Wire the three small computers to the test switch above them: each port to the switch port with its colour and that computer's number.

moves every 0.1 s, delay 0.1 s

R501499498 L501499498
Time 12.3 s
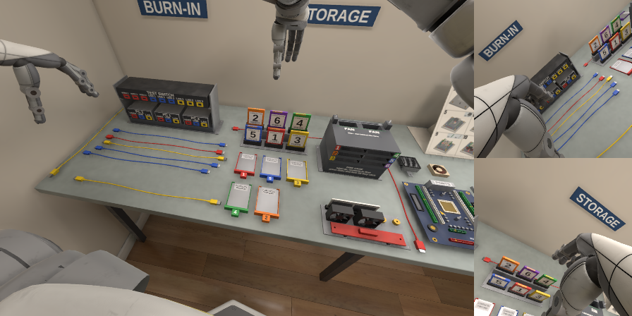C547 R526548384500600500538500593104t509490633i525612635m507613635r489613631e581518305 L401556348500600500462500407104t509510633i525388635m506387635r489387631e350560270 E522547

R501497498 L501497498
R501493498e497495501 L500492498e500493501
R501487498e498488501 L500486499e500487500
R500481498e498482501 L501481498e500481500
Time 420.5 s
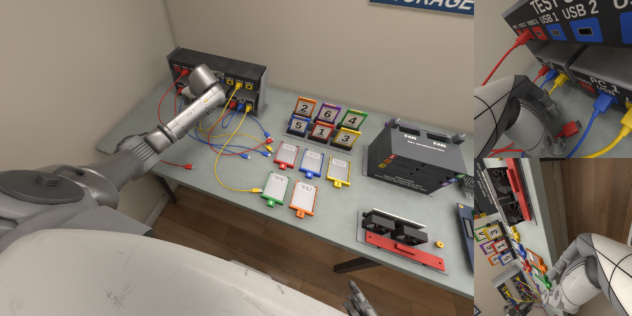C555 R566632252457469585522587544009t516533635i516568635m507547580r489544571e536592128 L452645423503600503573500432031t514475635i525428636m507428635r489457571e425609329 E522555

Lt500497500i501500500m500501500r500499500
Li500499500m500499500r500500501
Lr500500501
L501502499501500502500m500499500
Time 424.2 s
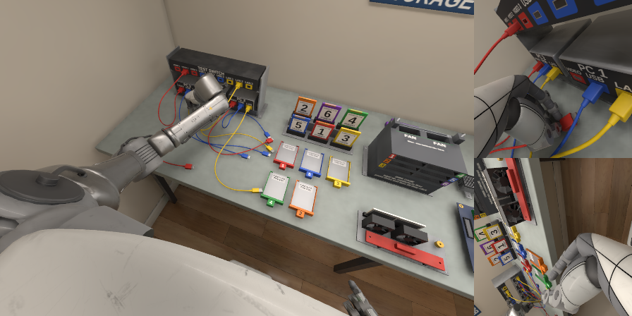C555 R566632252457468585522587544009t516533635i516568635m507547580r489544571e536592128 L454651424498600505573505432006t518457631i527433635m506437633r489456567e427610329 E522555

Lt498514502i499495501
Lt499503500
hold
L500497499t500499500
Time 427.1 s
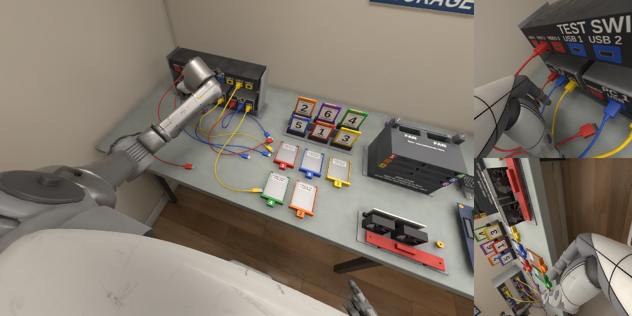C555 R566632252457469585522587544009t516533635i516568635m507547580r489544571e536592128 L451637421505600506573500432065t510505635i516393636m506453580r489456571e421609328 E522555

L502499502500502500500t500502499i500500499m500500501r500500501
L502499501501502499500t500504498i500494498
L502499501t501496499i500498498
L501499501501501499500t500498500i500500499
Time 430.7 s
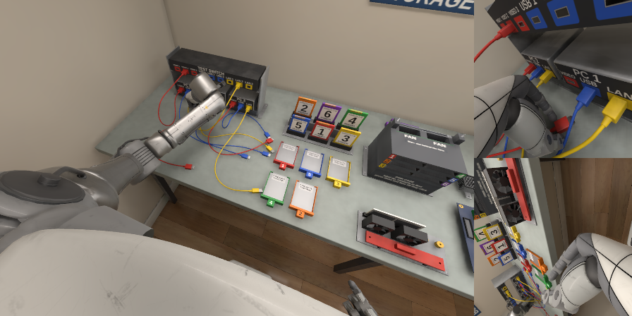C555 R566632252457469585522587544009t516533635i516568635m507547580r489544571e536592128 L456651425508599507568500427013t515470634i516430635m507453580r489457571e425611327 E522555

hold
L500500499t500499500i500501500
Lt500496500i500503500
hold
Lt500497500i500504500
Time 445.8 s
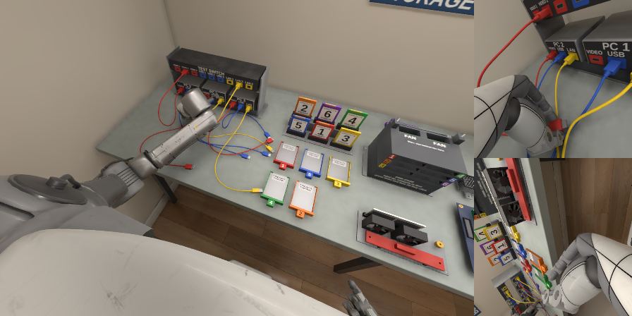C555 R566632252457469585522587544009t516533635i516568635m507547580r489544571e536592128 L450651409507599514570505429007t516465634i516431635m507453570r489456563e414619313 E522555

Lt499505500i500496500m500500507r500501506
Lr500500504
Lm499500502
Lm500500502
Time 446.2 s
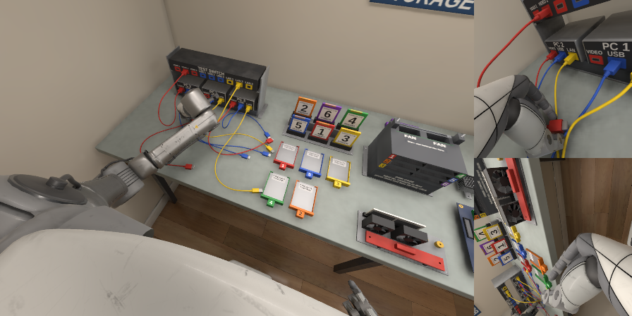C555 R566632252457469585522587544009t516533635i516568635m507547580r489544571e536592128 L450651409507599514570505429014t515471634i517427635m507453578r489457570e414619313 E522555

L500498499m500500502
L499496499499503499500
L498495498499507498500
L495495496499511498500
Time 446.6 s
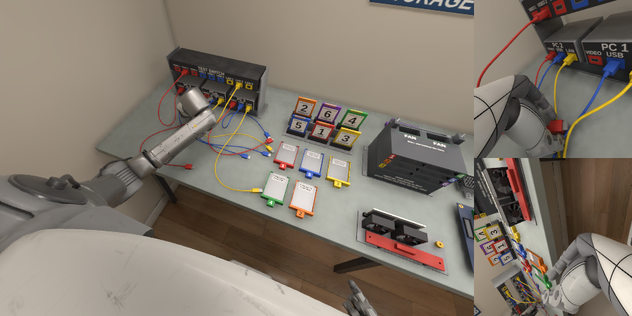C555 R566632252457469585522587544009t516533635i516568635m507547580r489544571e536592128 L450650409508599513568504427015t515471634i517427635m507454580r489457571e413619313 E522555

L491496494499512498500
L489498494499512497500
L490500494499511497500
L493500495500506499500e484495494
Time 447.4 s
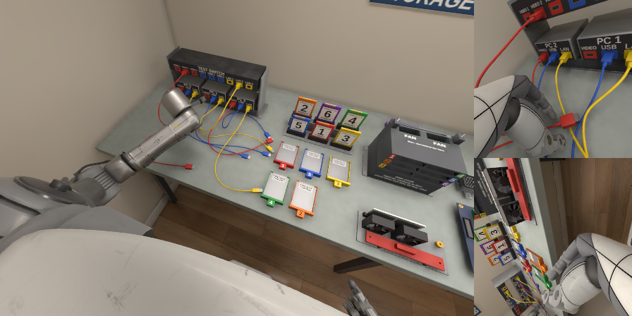C555 R566632252457469585522587544009t516533635i516568635m507547580r489544571e537592128 L445649406515599509551500414015t515471634i517427635m507453580r489457571e401616308 E522555

L499502503500511500500t501497500i500503500
L498503503500510500500t501496500i500504500
L498503502500507499500
L499501501501504499500t500498499i500503499
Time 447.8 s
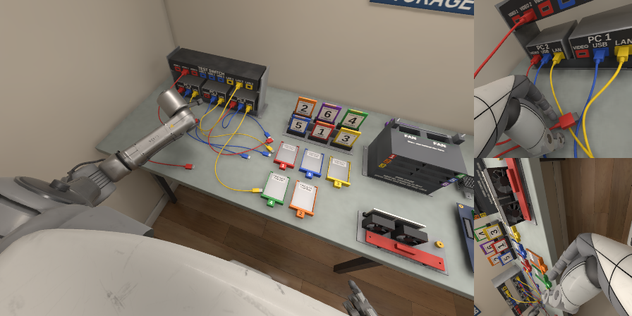C555 R566632252457469585522587544009t516533635i516568635m507547580r489544571e537592128 L445651408516599506539500408010t516468634i517429635m507453580r489457571e398614308 E522555

L500499499501501500500t501484495i502516495m500500498r500500498
Lt500500501i500501501m500499500r500500501
Lt500493498i501507498m500500499r500500499
Lt501483493i503517493m500500497r500500497
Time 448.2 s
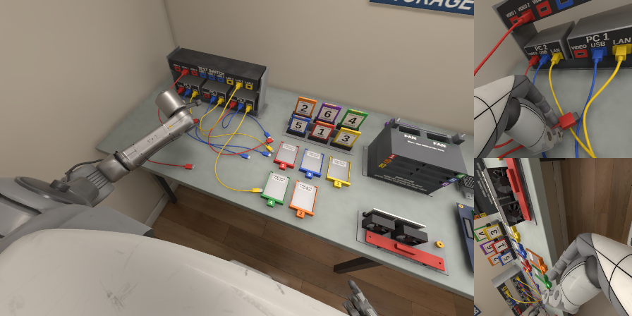C555 R566632252457469585522587544009t516533635i516568635m507547580r489544571e537592128 L445651408516598507537500407001t517462633i517436634m507453579r489457571e397613308 E522555

Lt504464482i507535481
Lt504468484i506530483m500500497r500500497
Lt503469485i506529484m500500497r500500497
Lt503473488i505525488m500500497r500500497
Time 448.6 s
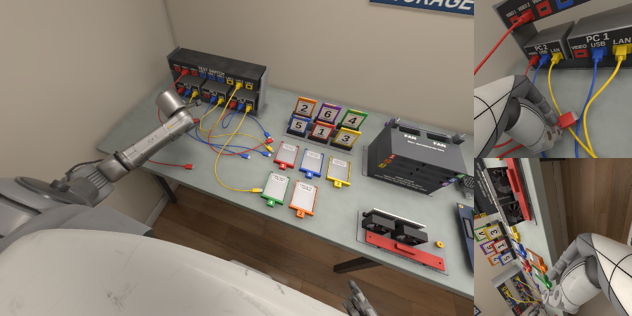C555 R566632252457469585522587544009t516533635i516568635m507547580r489544571e537592128 L445651408516598507537500407000t517458632i518441633m507453575r489457567e397613308 E522555

Lt502479492i504520492m500500497r500499497
L501497500t501483494i503516494m500500497r500499497
L501491500500496500500t502480493i504519492m500500497r500499497
L501485500500491500500t502479492i504520491m500500497
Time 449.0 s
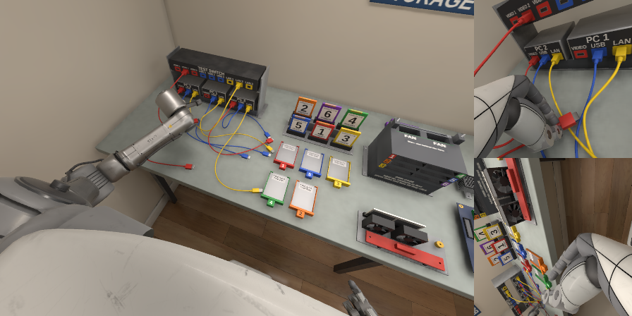C555 R566632252457469585522587544009t516533635i516568635m507547580r489544571e537592128 L445651408516599507538500408000t517458633i518440634m507453572r489456563e397613308 E522555

L503484503499487500500t502479492i501521491m500499497r500499498
L506485507499484500500t502480492
L507490509498482499500t502479491r500498499
L507493510498482499500t502478491i504522490m500499499
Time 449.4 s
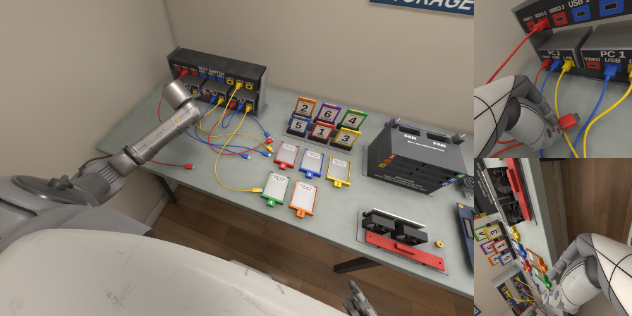C555 R566632252457469585522587544009t516533635i516568635m507547580r489544571e537592128 L446644411515598509557499418000t517458633i518440634m507452568r489454561e403614312 E522555

L507495510498482500500t502478491
L507497510498482499500t502478491e527497518
L508497510498482499500t502478491e526496518
L508497510498482499500t502478491
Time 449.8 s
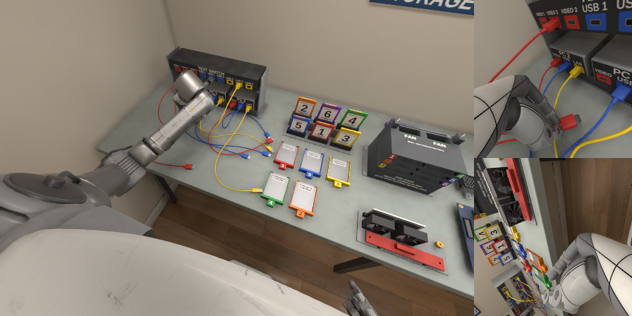C555 R566632252457469585522587543009t516533635i516568635m507547580r489544571e536592128 L449643415515598509577495436000t517458633i520440635m507451567r489453560e415614320 E522555

L509497511499482499500t502478491
L509497512499483499500t502478491
L509497513499487499500t502478491
L508497515500491499500t502478491
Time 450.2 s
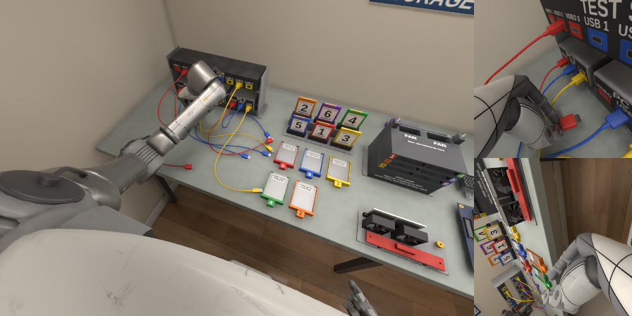C555 R566632252457469585522587544009t516533635i516568635m507547580r489544571e536592128 L453642421514598511591491459000t517457633i520440635m507451567r489453560e428612327 E522555

L507498515500495500500t502478491
L505499512t502478491
L503498506t502478491
L501498501t502478491
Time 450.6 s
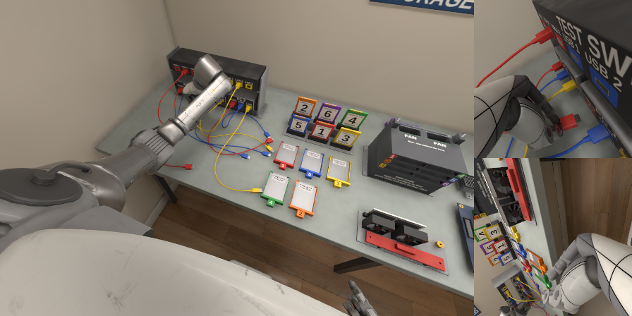C555 R566632252457469585522587544009t516533635i516568635m507547580r489544571e536592128 L455642427514598511593491465000t517457633i520440635m507451567r489453560e436607333 E522555

Lt502478491i502523490
L499499499t502478491
L500499500501500500500t502478490
L501498501502498501500t502477490i503523489
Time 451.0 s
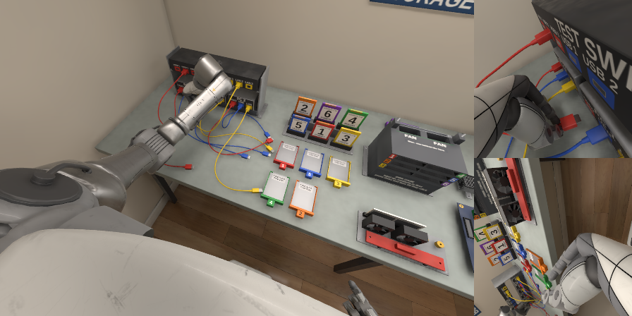C555 R566632252457468585522587544009t516533635i516568635m507547580r489544571e536592128 L455642427514598511593491465000t517458634i519441635m507451567r489453560e436607333 E522555

L503498503503496503500t502476490
L504497504504495504500t502477490
L504497504504495504500t502476490
L503498504504496504500t502476490
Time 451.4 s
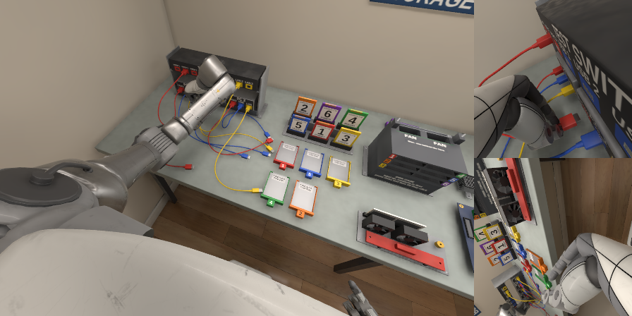C555 R566632252457469585522587544009t516533635i516568635m507547580r489544571e536592128 L456641429509598517595497470000t517458634i518441635m507451567r489453560e439606334 E522555

L502497504504496503500t502476490
L501498501502497502500t502476490
L501499499t502476490
Lt502476490
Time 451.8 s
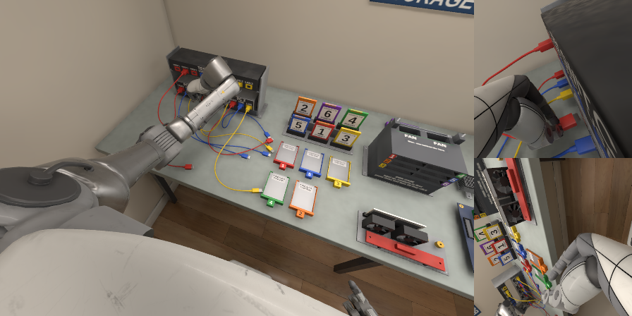C555 R566632252457468585522587544009t516533635i516568635m507547580r489544571e536592128 L457641431504598521597502475000t517458634i518441635m507451567r489453560e442605335 E522555

Lt502476490
Lt502476490
L500499500501503501500t502476490
L501499500502505503500t502476490
L501499500502506503500t502476490
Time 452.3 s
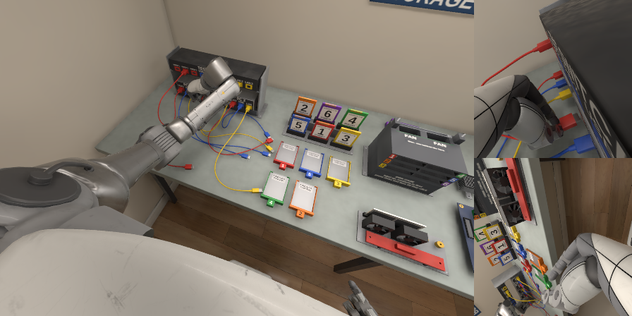C555 R566632252457468585522587544009t516533635i516568635m507547580r489544571e536592128 L457641431503598522596503472000t517458634i518441635m507451567r489453560e441605335 E522555

L500499500502506503500t502476490
Lt502476490
Lt502476490
L500498499t502476490
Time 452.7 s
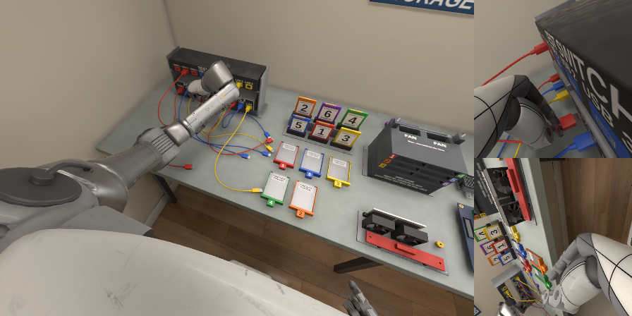C555 R566632252457468585522587544009t516533635i516568635m507547580r489544571e536592128 L457641432501597523594507466000t517458634i518441635m507451567r489453560e439607334 E522555

Lt502476490
Lt502476490
Lt502476490
L500499500t502476490
L501499501t502476490
L501499502t502476490
L501499502t502476490
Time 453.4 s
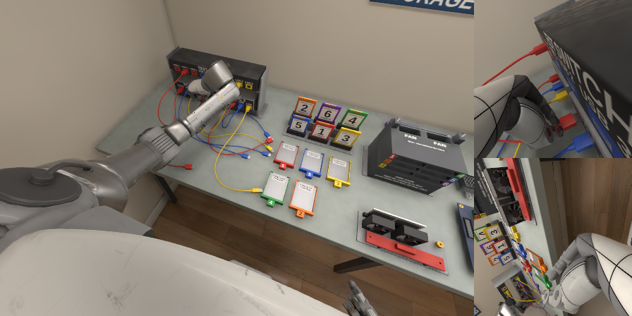C555 R566632252457468585522587544009t516533635i516568635m507547580r489544571e536592128 L458641432501597523594507466000t517458634i518441635m507451567r489453560e440606334 E522555

L502499503t502476490
L502499504t502476490
L503499505t502476490
L503499506t502476490
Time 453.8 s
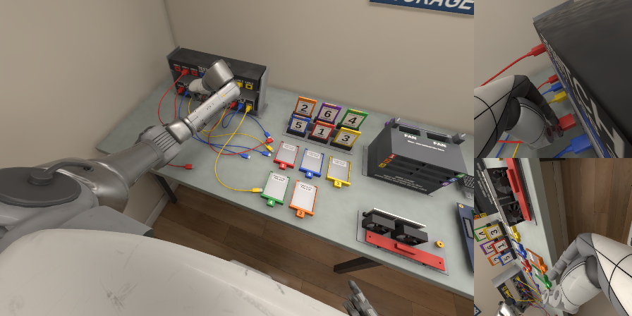C555 R566632252457468585522587544009t516533635i516568635m507547580r489544571e536592128 L458641433501597523594507466000t517458634i518441635m507451567r489453560e441605336 E522555

L503499506t502476490
Lt502476490
Lt502476490
Lt502476490
Lt502476490
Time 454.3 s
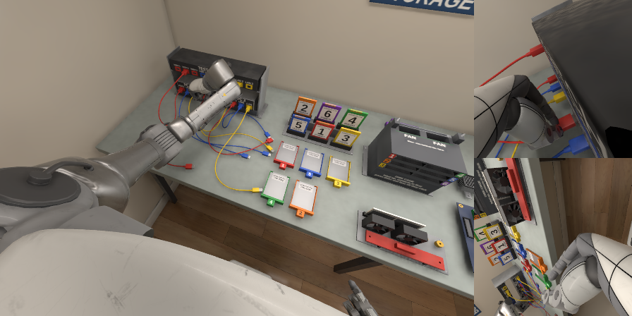C555 R566632252457468585522587544009t516533635i516568635m507547580r489544571e537592129 L458641434501597523594507466000t517458634i518441635m507451567r489453560e442605336 E522555

L503499505t502476490
L504499506t502476490
L505499507t502476490
L505499508t502476490
L505499509t502476490
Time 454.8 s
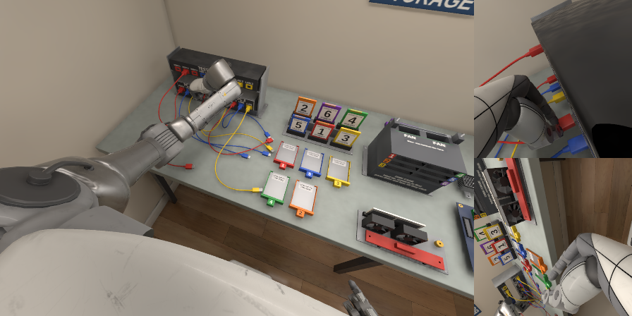C555 R566632252457468585522587544009t516533635i516568635m507547580r489544571e537592129 L459641435501597523594507466000t517458634i518441635m507451567r489453560e443604337 E522555

L505500509t502476490
L505500507t502476490
L505500507t502476490
Lt502476490
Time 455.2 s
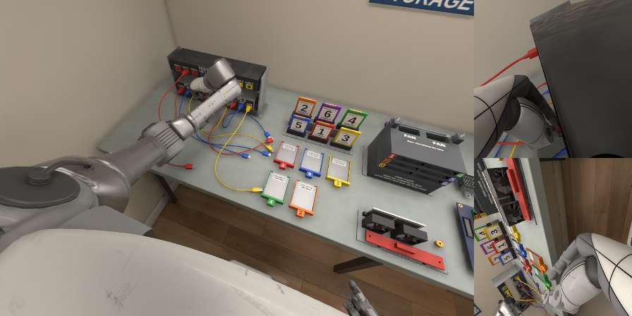C555 R566632252457468585522587544009t516533635i516568635m507547580r489544571e537592129 L459641436501597523594507466000t517458634i518441635m507451567r489453560e444604338 E522555

Lt502476490
Lt502476490
L504501504t502479491i504520491m500500501r500501501e498497502
L502500500t501491496i502509496m500501505r500502505e494500499
L500500498t499505500i500496500m499501509r500501506
L501500498t498510501i499491501r500503508
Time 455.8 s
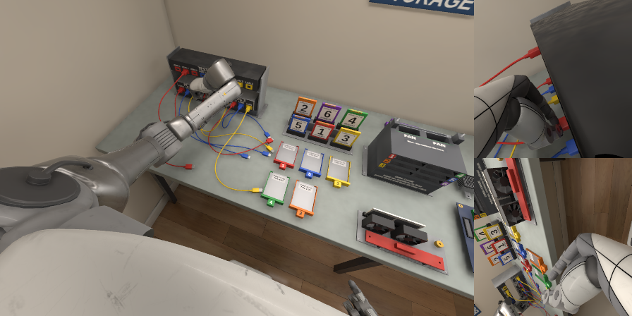C555 R566632252457468585522587544009t516533635i516568635m507547580r489544571e537592128 L459641435501597523594507466000t517458633i517440635m507452570r489455563e442604337 E522555

L501499498t498511501i498491501m500500504r500502507
Lt498509501i498492501m500500502
L499497497t499503500i499496500m500500502
L499495497t500499500i500500499m500500502
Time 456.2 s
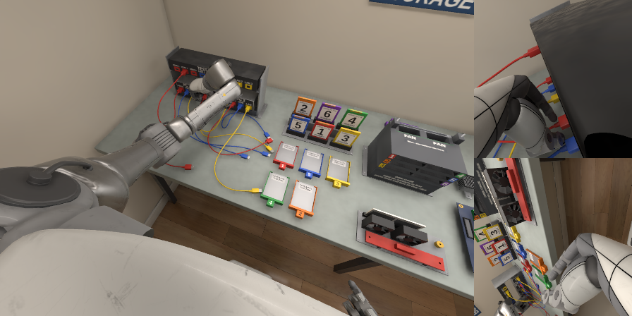C555 R566632252457468585522587544009t516533635i516568635m507547580r489544571e536592128 L459641434501597523594507466012t515469634i516430636m507452577r489457571e441604336 E522555

L499493496i500502500m500500502
L498491495
L497488493m500501501
L496486491m500501501
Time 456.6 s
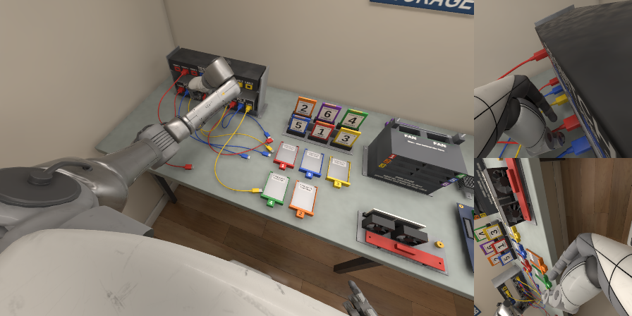C555 R566632252457468585522587544009t516533635i516568635m507547580r489544571e536592128 L458638432501597524594507466010t516468634i516431636m507452579r489457571e440605335 E522555

L496485484500502500500t500503500i500497500
L496485473500506500500
L494488465499511500500
L493493460498515500500e465517476
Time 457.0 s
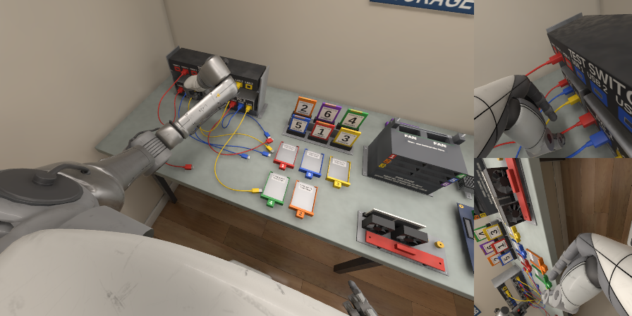C555 R566632252457468585522587544009t516533635i516568635m507547580r489544571e536592128 L456632424503597524591507460013t515470634i516429636m507453580r489457571e433608332 E522555

L493497458498518500500t500501500e461515472
L493501458498519500500e461514470
L493503458497519500500e462511469
L493504458497519500500e463508468
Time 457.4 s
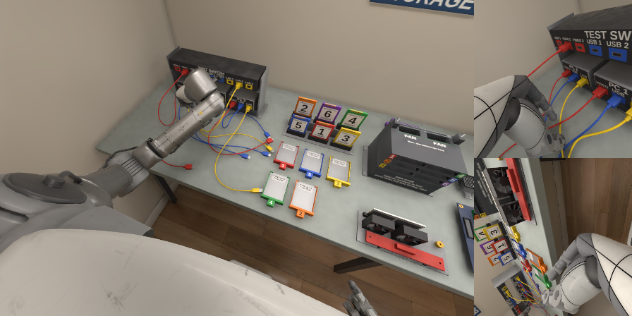C555 R566632252457468585522587544009t516533635i516568635m507547580r489544571e536592128 L454631406508598520578506437014t515471634i516429636m507453580r489457571e417615320 E522555

L493504457497519500500e463505466
L493504457498519500500e463502466
L493503458498520500500
L493504458497520500500
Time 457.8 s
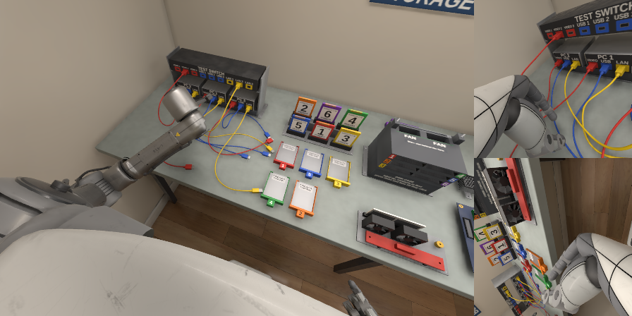C555 R566632252457468585522587544009t516533635i516568635m507547580r489544571e537592128 L451633387513598514556505418014t515471634i516429636m507453580r489457571e401618305 E522555

L493504457497519500500
L494504458498519501500
L494504458498519501500e464484465
L494505458498519501500e464481464
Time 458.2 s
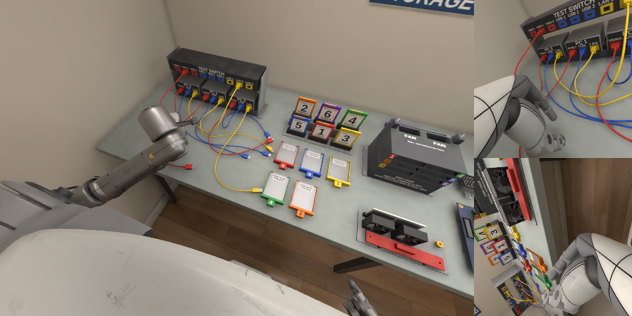C555 R566632252457468585522587544009t516533635i516568635m507547580r489544571e537592128 L448635369514599507530503405014t515471634i516429636m507453580r489457571e386616289 E522555

L494509461498519500500e468481464
L495515465498518500500e473482465
L497520474499514501500e482486472
L498523487499508500500e492495481
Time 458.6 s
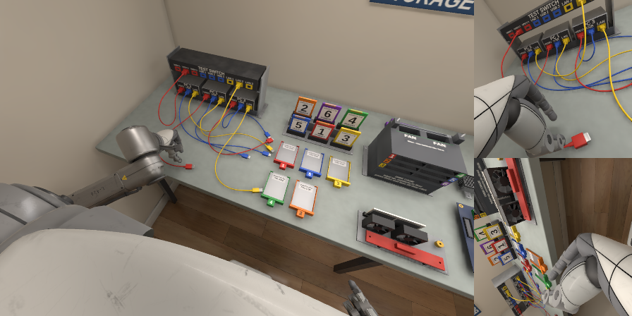C555 R566632252457468585522587544009t516533635i516568635m507547580r489544571e537592129 L446640353514599501503501400014t515471634i516429636m507453580r489457571e372608274 E522555

L499518496499504500500e499500489
L501508499e500501496
hold
hold
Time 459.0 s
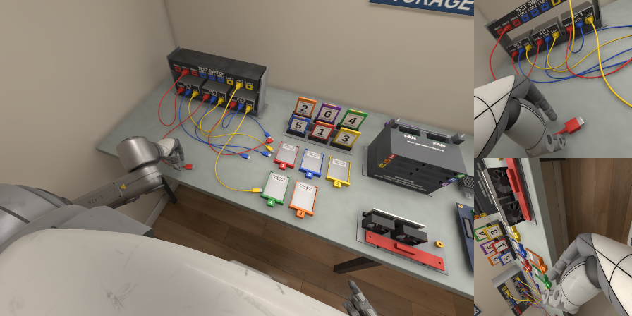C555 R566632252457468585522587544009t516533635i516568635m507547580r489544571e537592129 L445646350514599500498500400014t515471634i516429636m507453580r489457571e370606268 E522555

hold
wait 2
L501500501
hold
hold
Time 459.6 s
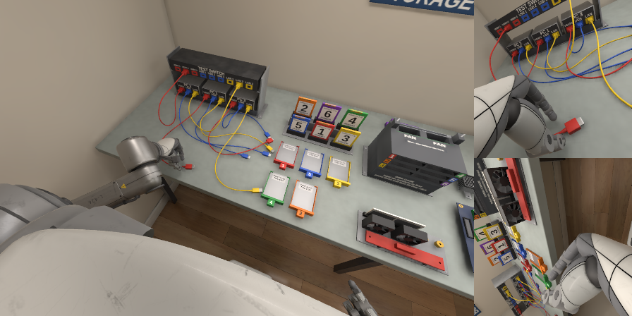C555 R566632252457468585522587544009t516533635i516568635m507547580r489544571e537592129 L445646351514599500498500400014t515471634i516429636m507453580r489457571e370607269 E522555

hold
L508505500
L514510500
L511511501
L505511500
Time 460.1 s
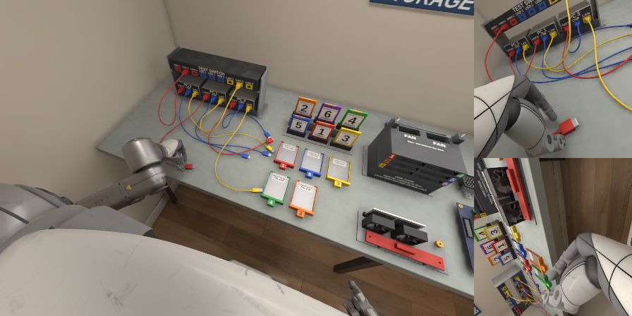C555 R566632252457468585522587544009t516533635i516568635m507547580r489544571e537592129 L448648351514599500498500400014t515471634i516429636m507453580r489457571e373609270 E522555

L502507500
L501504499
hold
hold
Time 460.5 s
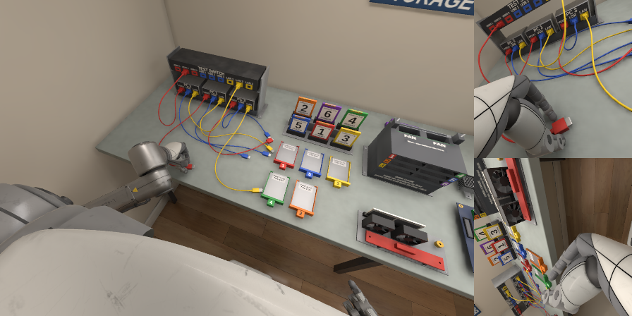C555 R566632252457468585522587544009t516533635i516568635m507547580r489544571e537592129 L450652351514599500498500400014t515471634i516429636m507453580r489457571e375611269 E522555

Lt500498500i500503499
Lt501495500i501507500
Li500506500
Lt501495500i500505500
Lt501494500i500506500
